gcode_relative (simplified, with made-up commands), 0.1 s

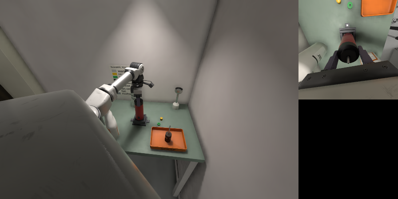R 557 504 1081, -1 0 -100, -65 -76 0, 59. Base. Head 46 35. Camera 231 63 1480, 57 59 -57, 72 -69 0

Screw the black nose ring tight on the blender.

G91 G1 X0.0 Y0.0 Z-1.0 A0.0 B0.0 C-4.9 S48.9
